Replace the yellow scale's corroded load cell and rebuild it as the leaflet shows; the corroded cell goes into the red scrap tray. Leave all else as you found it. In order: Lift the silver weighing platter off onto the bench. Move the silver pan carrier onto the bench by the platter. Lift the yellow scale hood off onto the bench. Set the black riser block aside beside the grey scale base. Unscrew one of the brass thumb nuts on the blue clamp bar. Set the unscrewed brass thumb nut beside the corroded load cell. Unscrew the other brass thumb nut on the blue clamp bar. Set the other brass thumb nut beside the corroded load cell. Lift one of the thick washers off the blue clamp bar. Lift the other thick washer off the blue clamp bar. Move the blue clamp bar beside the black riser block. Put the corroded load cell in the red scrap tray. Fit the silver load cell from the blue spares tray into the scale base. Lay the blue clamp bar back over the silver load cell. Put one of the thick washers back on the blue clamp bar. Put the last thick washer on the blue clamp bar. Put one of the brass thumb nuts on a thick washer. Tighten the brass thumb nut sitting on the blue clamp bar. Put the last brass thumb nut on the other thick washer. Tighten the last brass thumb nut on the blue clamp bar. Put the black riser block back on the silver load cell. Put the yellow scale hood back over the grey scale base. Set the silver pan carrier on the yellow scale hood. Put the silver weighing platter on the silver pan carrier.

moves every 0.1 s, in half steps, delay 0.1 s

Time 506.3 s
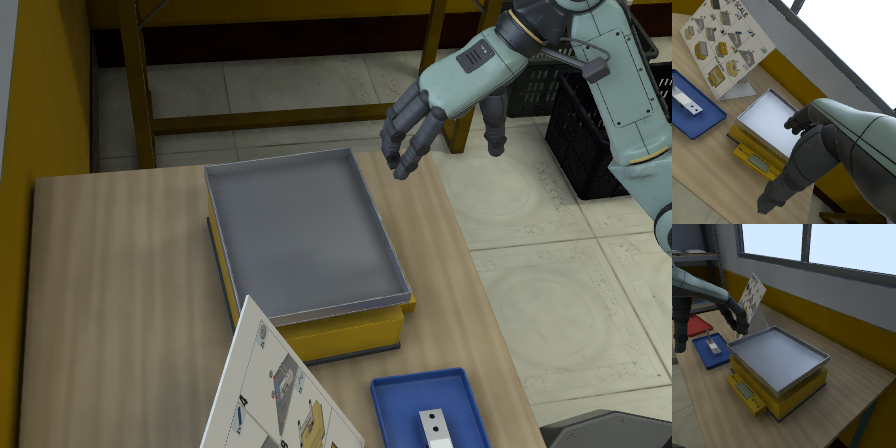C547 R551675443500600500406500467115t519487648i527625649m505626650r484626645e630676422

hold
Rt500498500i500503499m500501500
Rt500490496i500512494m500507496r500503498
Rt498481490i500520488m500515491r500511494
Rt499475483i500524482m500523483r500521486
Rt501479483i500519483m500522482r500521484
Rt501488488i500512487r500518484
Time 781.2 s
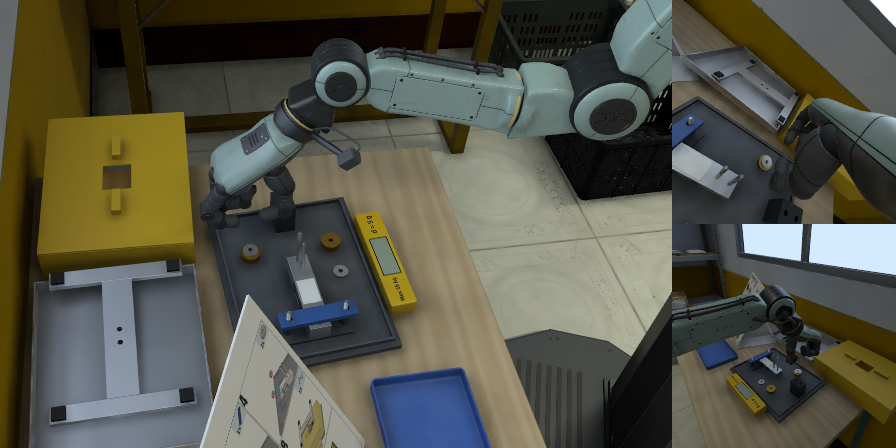C547 R487715445501600500404501472016t522531628i523580630m508553589r487549579e600658459

R500500500
hold
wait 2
R500518500
R502540500502500501500
R502552500
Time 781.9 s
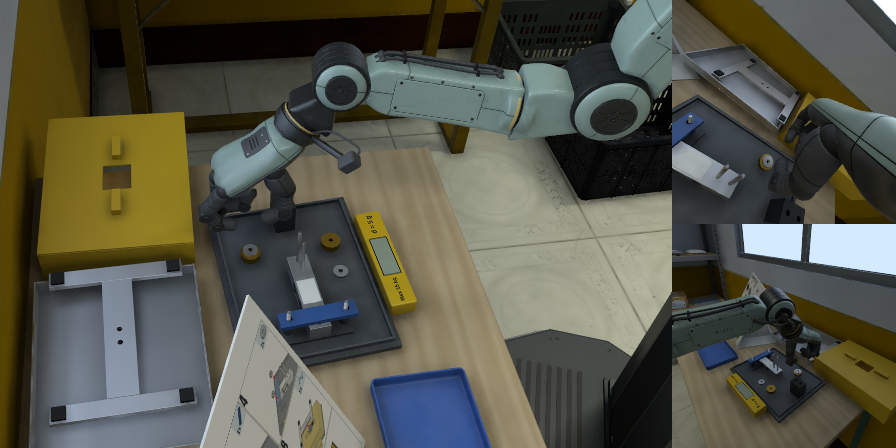C547 R487718445500600500404500472017t522531629i523582630m508552590r487548580e600658459

R500554500
R500542500
R500526500
R502512500
hold
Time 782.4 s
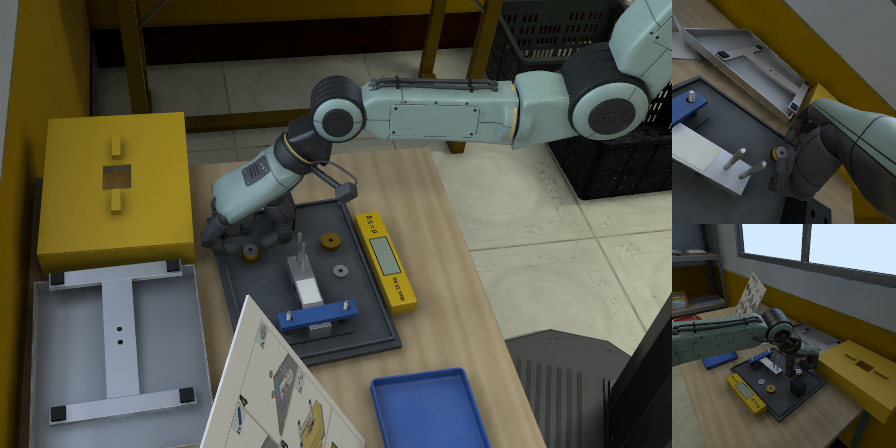C547 R487729445500600501404500472017t522531629i523582630m508552590r487548580e599658458

hold
R500500500t500502500i500499500
Rt500505500i500495500
hold
Ri501495500
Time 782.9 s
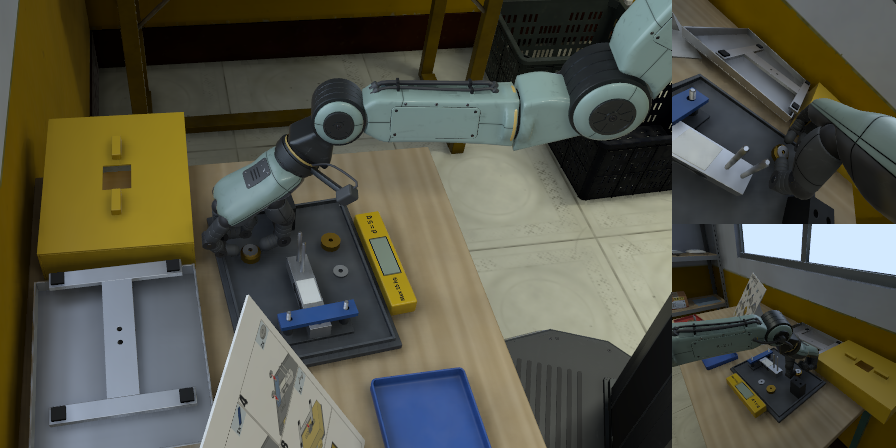C547 R487729445500600501404500472011t522535629i523578630m508552589r487548580e600658458

Ri501495500
Rt500501500i501495500
Rt500502500i500495500
Rt500503500i500495500
Rt500503500i500495500
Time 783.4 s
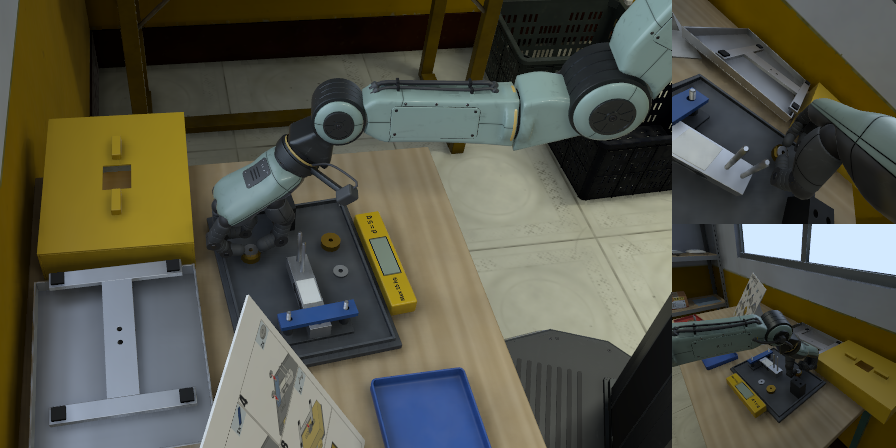C547 R487729445500600501404500472006t522537629i524572631m508552589r487548580e600658458

Rt500500499i500499499
Rt500503498i501497498m500500497r500500497
Rm500500496r500500496
Rt500505498i501496498
Rm500500496r500500496
Rm500500496
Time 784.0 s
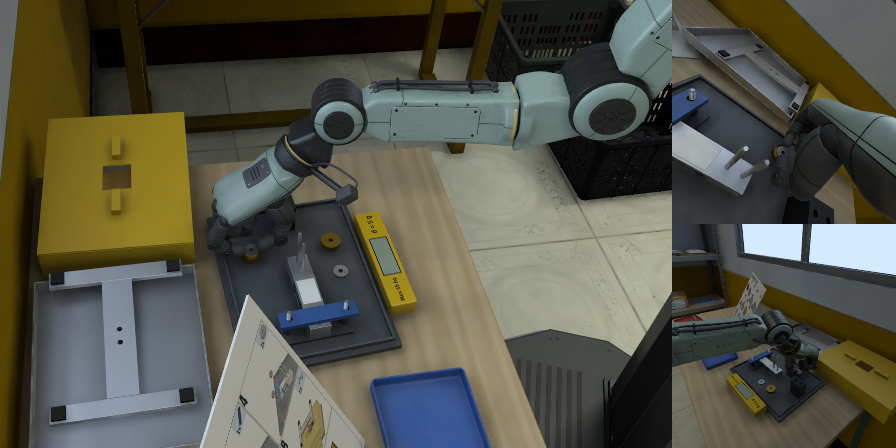C547 R487729445500600501404500472006t522537629i524571631m508552586r487548576e600658458

Rm500500496r500500497
Rm500500496r500501497
hold
R500492500m500501497r500501498
R500482500r500501498
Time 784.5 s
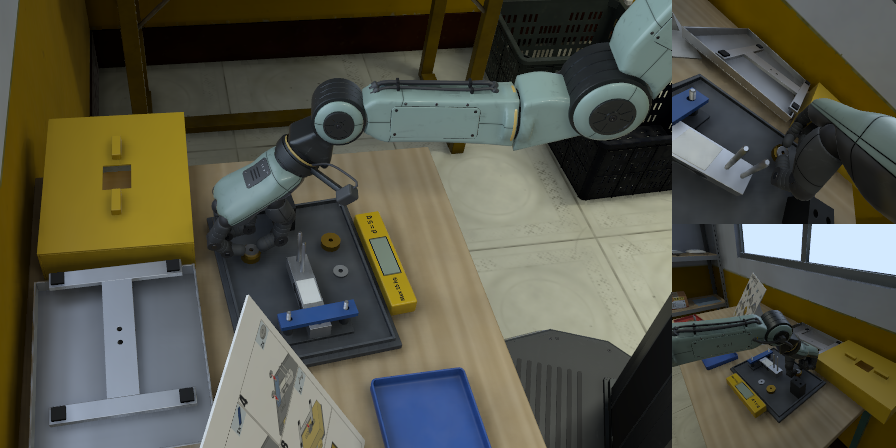C547 R487729445500600501404500472006t522537629i524571631m508552580r487549571e600658458

R500464500
R500448498
R505436488
R510432475
R517442461
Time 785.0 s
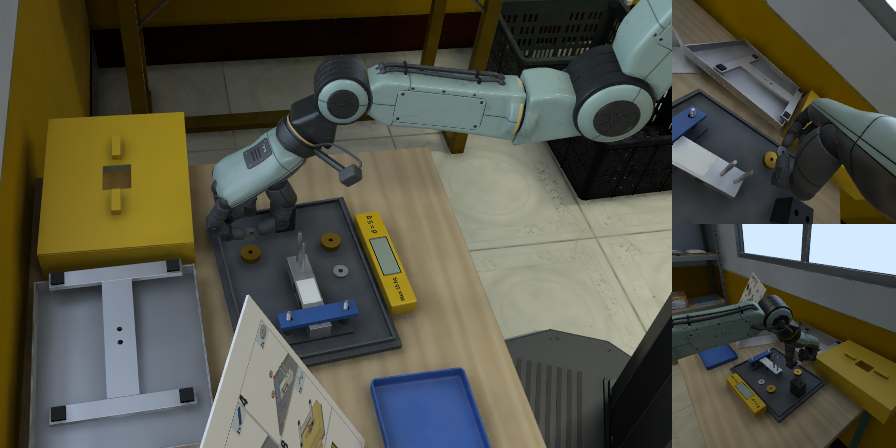C547 R488716443499600501404499472006t522537629i524571631m508553578r487550569e602659458

R525456449
R531472433
R536488421
R539508416
R537522417
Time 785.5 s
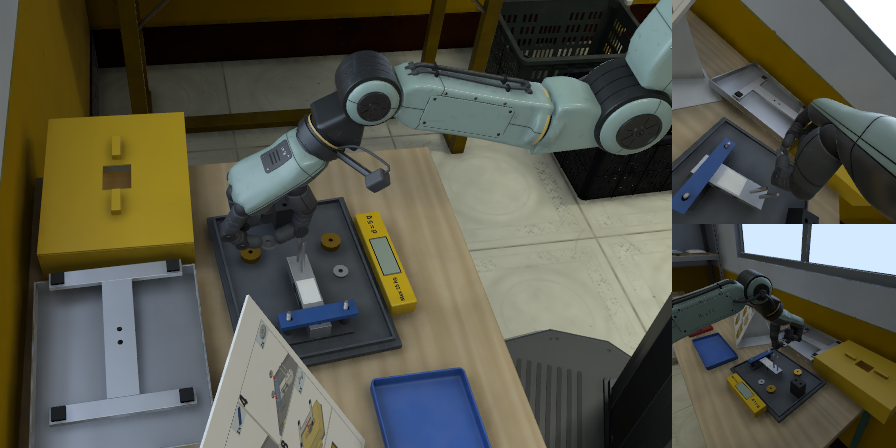C547 R496707425499600501404500472006t522537629i524571631m508553578r487550569e609660453

R531532433
R522536454
R513536476
R504532493
R500520500
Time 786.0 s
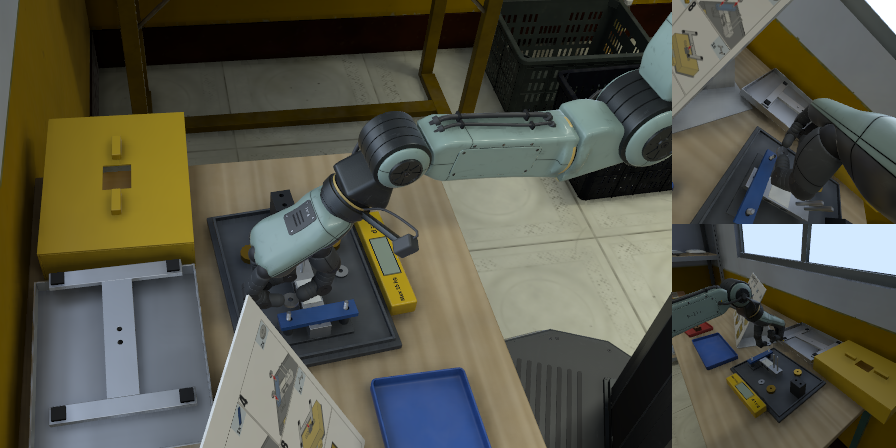C547 R502716412500600501404500472006t522537629i524571631m508553578r487550569e612661451

R500508500
hold
hold
hold
R498502500498500500500
R496504501
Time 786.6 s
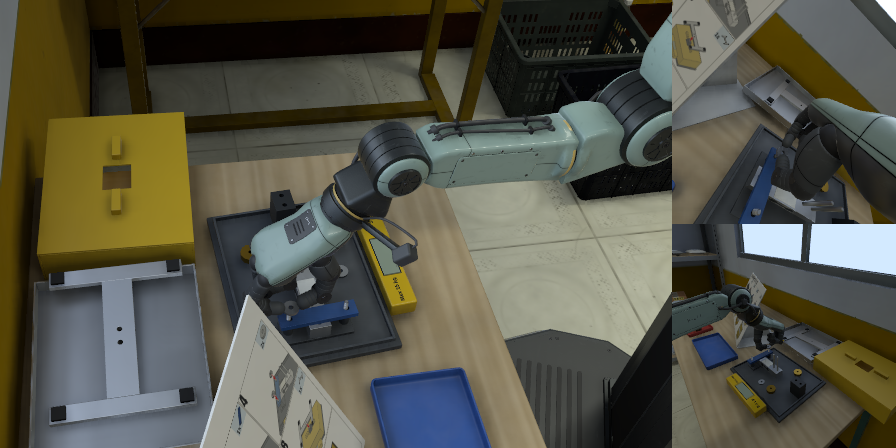C547 R502718411500600501404500472006t522537629i524571631m508553578r487550569e612661451

R498508500
R500510498500500498500
R500512500
R500510500
R500506500
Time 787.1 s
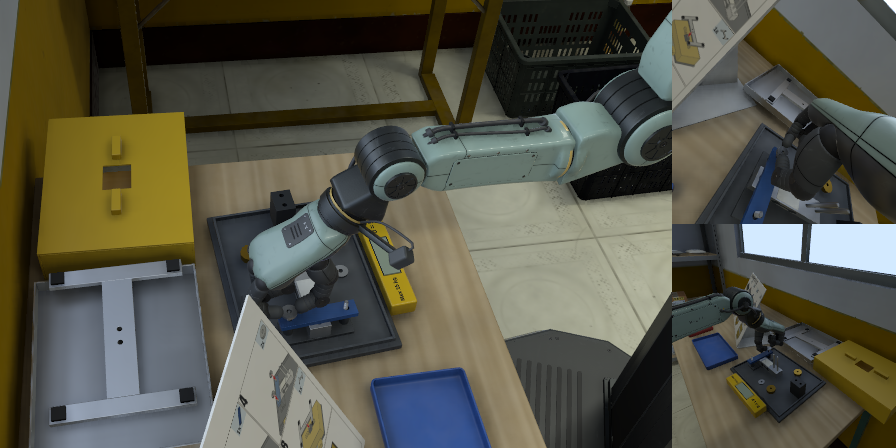C547 R502721411501600500404501472006t522537629i524571631m508553578r487550569e611661451

hold
hold
Rt501504498r500501500
hold
hold
hold
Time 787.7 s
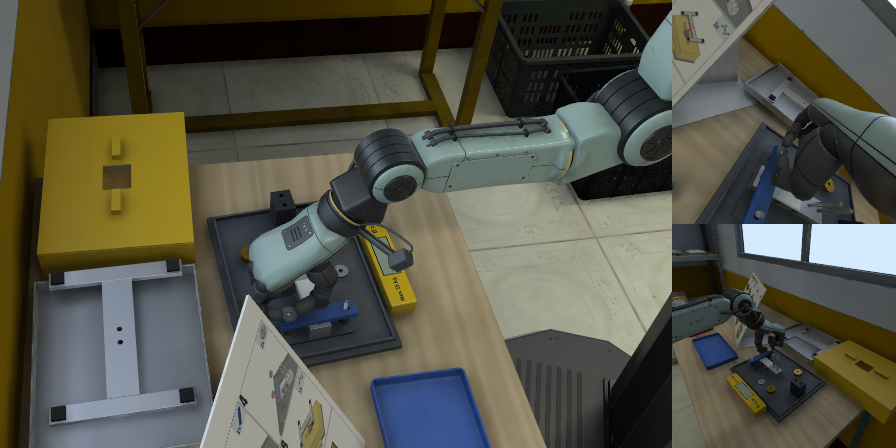C547 R502722411500600500404500472006t523537629i524571631m508553578r487551569e611661451

hold
hold
R500510500
R500518500
R500512500
hold
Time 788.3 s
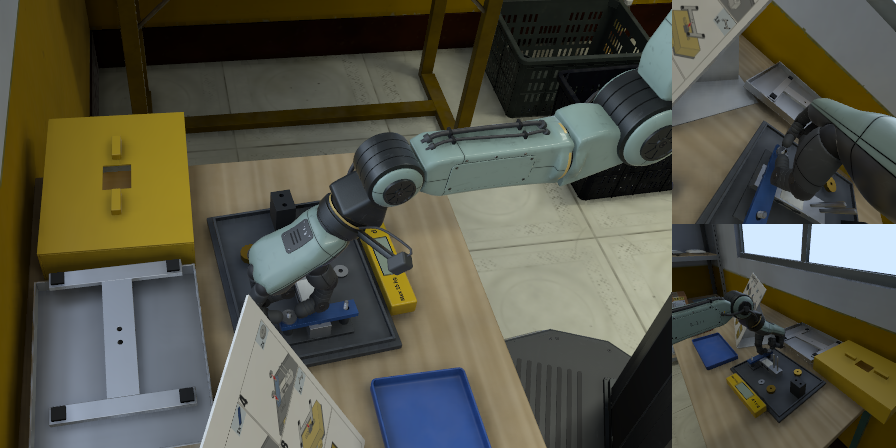C547 R502724411501600500404500472006t523537629i524571631m508553578r487551569e611661451

hold
Rt500502499i500498499
Rt500499500i500499500
Ri500501500
Rt500499500
Rt500499500i500502500
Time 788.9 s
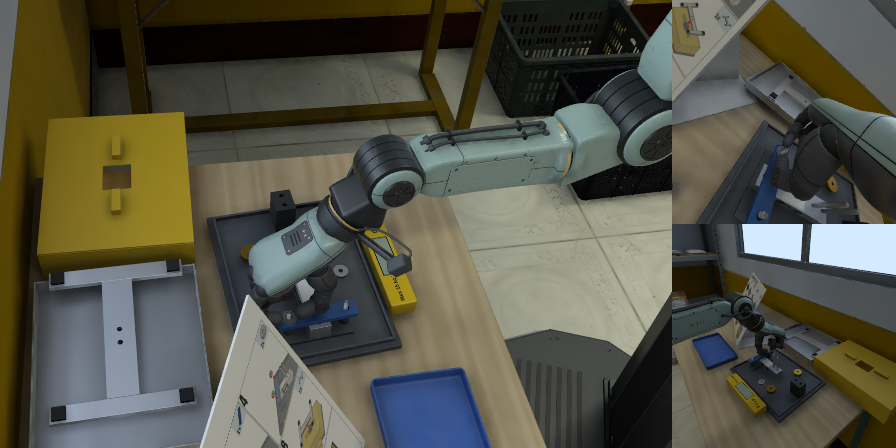C547 R502724411501600500404500472008t523536629i524572630m508553578r487551569e611661451

Rt500498500i500502500
Rt500497500i499504500
Rt500498500m500500501
R500500500t499500500i500504500m500499505r500498505
Rt500501500i500503500m500499508r500499506
R500488500m500499508r500499507
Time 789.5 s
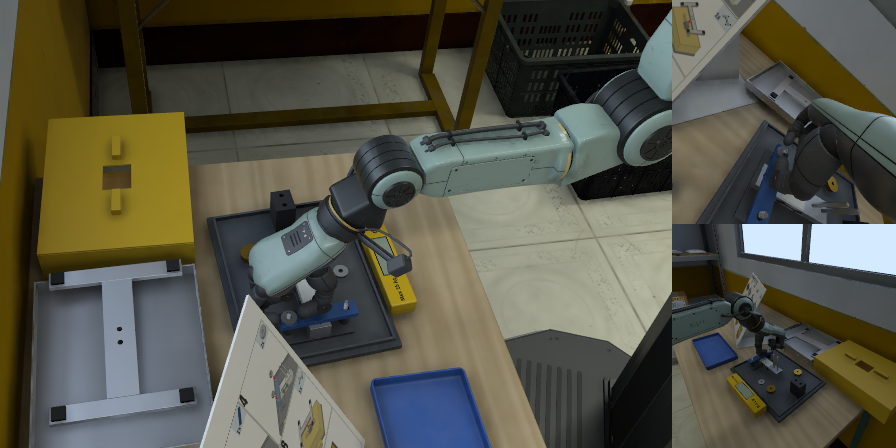C547 R502724411500600500404500472012t522534629i524578630m508552583r487549573e611661451

R500468500t500501500m500500506r500499505
R503456505500506500500t500497500i499503500r500499504
R510456516500514500500
R516462525500524500500m500500501
R522466532500532500500i500501500
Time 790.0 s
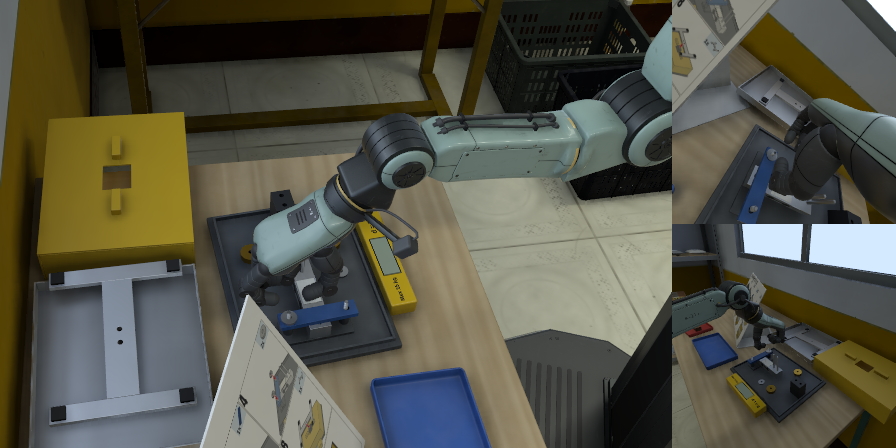C547 R504714415500600499402500482016t523531629i523581631m508552589r487549579e614662452

R523472536500534500500
R523478536502534500500
R523482534501536498500
R524488533501536498500
R523494536502536500500
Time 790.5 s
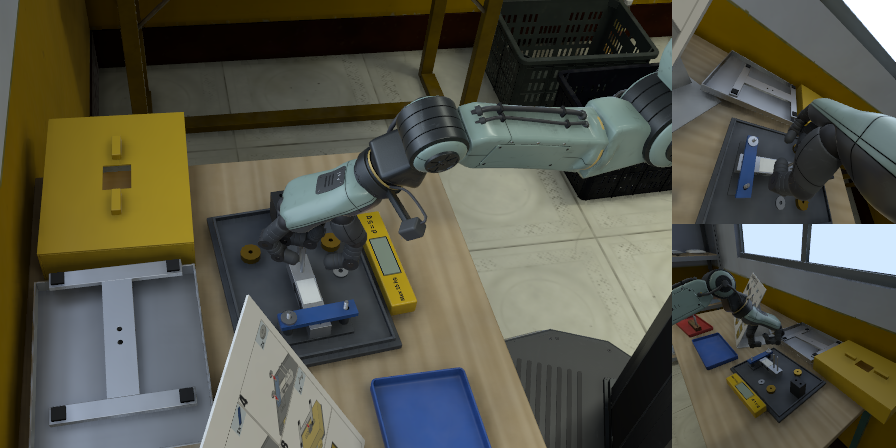C547 R510707424500600499401500516016t523531629i523581631m508552589r487549579e621663453

R523498536502536500500
R525504535500536500500
R523510534500534500500
R524524533501534498500
R524538533501534498500
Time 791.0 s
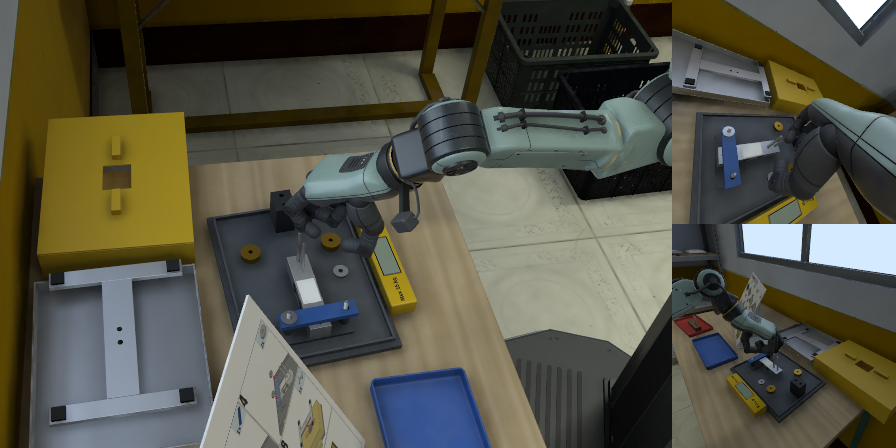C547 R517710434500600499413500549016t523531629i523581631m508552589r487549579e626664455

R520556530502530500500
R514576525502524500500
R510578516500516500500
R506564507500508500500
R502540501
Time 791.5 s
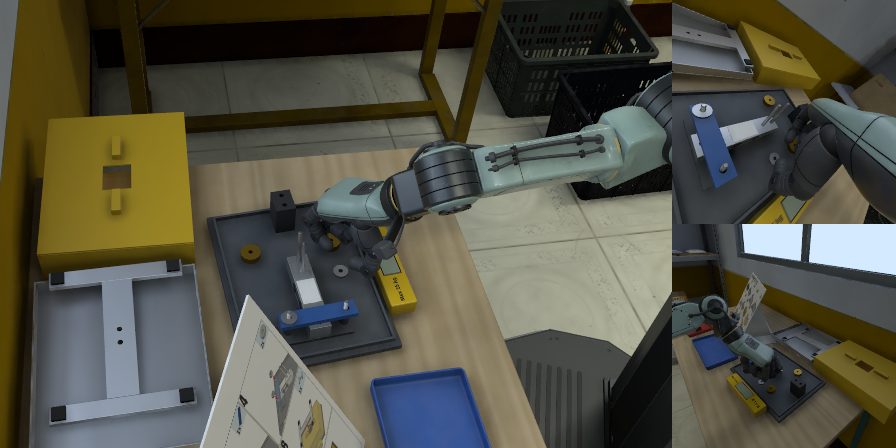C547 R521728440500600499424500565017t523531629i523581631m508552589r487549579e627664455

R500516500
R500504500
hold
hold
hold
R502510500
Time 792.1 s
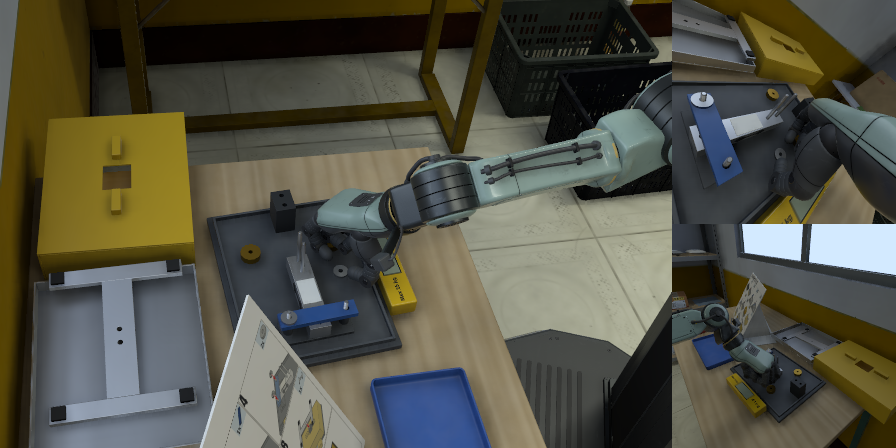C547 R521730440500600500424500565017t523531629i523581631m508552589r487549579e627664455

R502518500t500502500i500498500
R502514500t500505500i501495500
R500504500500502500500
Ri501495500
Ri500495500
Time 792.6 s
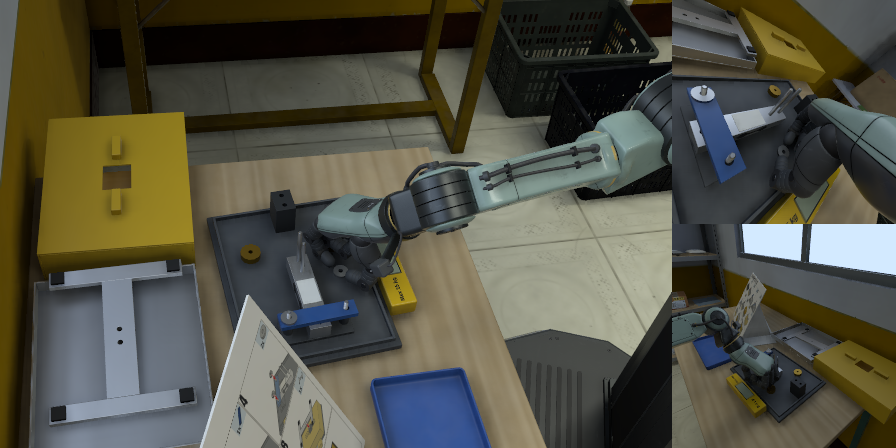C547 R521733440500600500424500565009t523536629i524576630m508552589r487549579e626664455

Rt500501500i500495500
Rt499502500i500495500
Rt500503500i501495500
Rt500500499i500499499
Rt501502498i501498498m500500498r500500498
